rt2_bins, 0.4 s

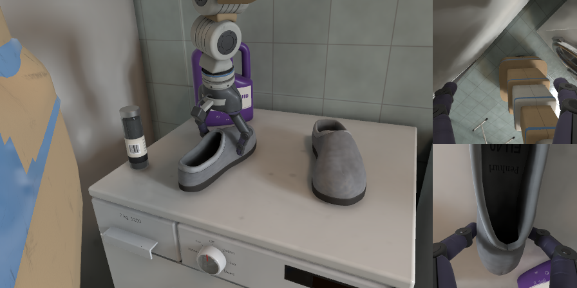R 500 -446 44, 23 -8 -97, 77 62 13, 55, tips 0 -42 146, 0 30 146. L 441 172 216, 0 0 -100, 0 -100 0, 126, tips 0 75 146, 0 -74 147. Camera -128 -239 362, 86 -26 -43, -32 -95 -6

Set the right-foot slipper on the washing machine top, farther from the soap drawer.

0 128 128 147 128 128 128 181 128 128 128 128 128 128 128 128 128 128 128 128 0 128 128 128 128 128 128
